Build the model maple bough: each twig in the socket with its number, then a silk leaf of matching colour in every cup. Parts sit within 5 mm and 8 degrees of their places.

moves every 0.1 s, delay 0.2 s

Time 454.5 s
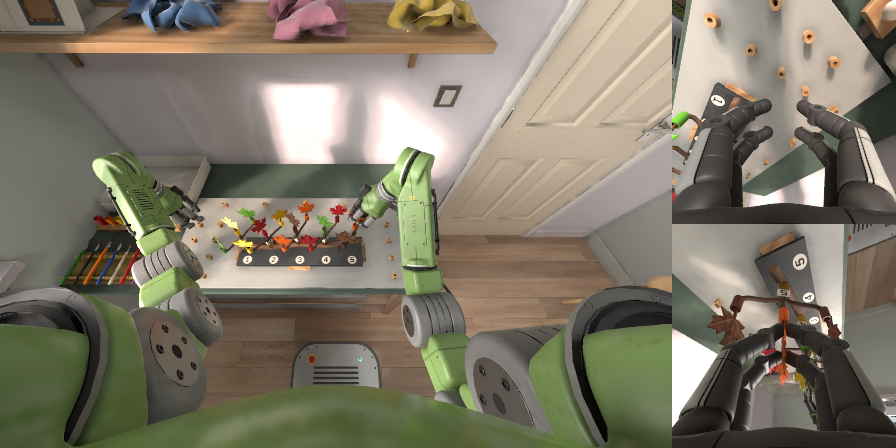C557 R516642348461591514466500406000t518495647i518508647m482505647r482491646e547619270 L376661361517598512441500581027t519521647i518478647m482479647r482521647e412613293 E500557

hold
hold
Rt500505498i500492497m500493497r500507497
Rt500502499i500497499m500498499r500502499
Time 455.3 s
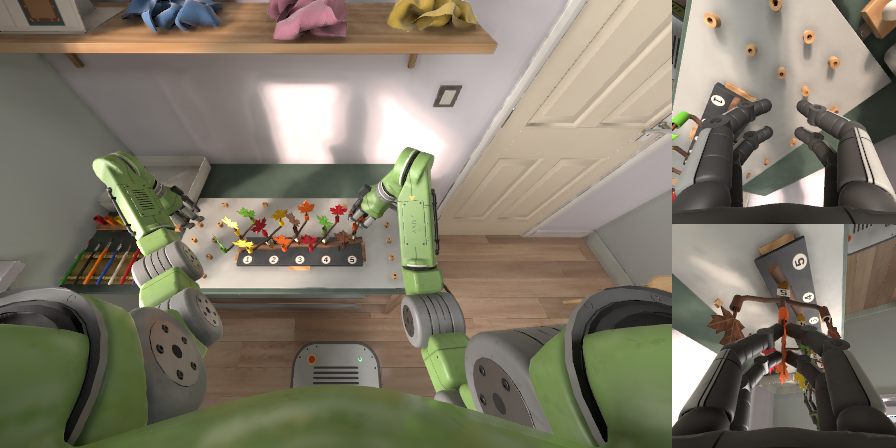C557 R516642348461591514466500406000t518494647i518509647m482506647r482490647e547619270 L376661361517598512441500581027t519521647i518478647m482479647r482521647e412613293 E500557

Rt500493500i500505500m500507500r500494500
Rt500489500i500510500m500512500r500489500
Rt500487500i500511500m500513500r500488500
Ri500508499m500510500r500492500
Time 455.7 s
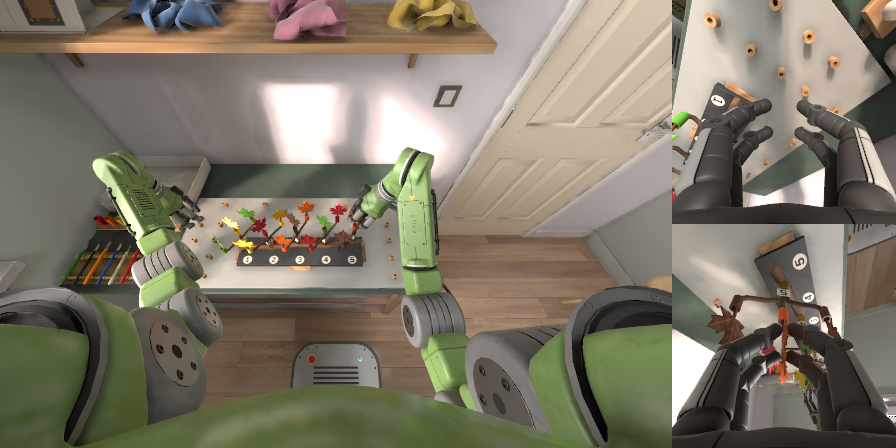C557 R516642348461591514466500406007t518489647i518512647m482510647r482487647e547619270 L376661361517598512441500581027t519521647i518478647m482479647r482521647e412613293 E500557

Rr500498500
hold
R501498499
R501493499
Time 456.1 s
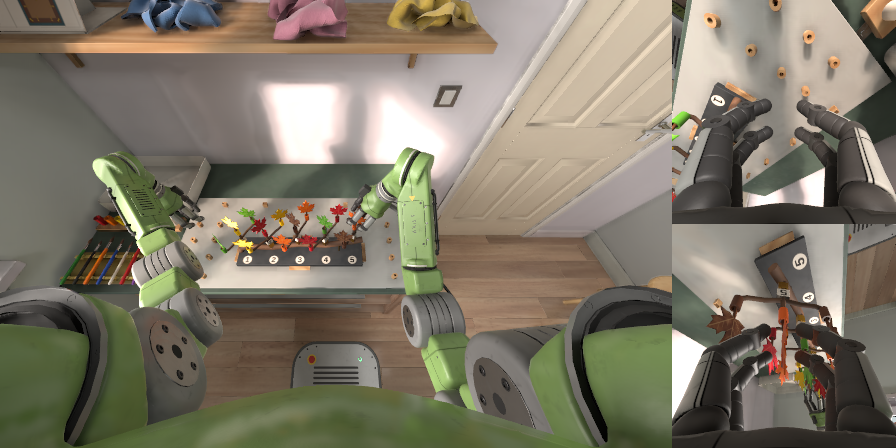C557 R516642348461591514466500406027t518478647i518521646m482521647r482478647e547619270 L376661361517598512441500581027t519521647i518478647m482479647r482521647e412613293 E500557

R502486499
R503477498500501500500
R505472496499502499500
R514477490499503498500
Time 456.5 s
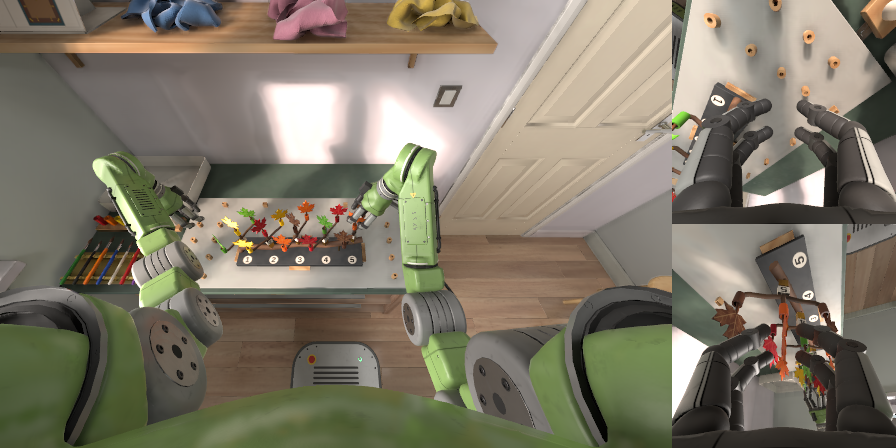C557 R516638348461591514466500406027t518478647i518521646m482521647r482479646e547618271 L376661361517598512441500581027t519521647i518478647m482479647r482521647e412613293 E500557

R526487485498504497500
R538500484497506496500
R546511486496508494500
R548521494496509493500
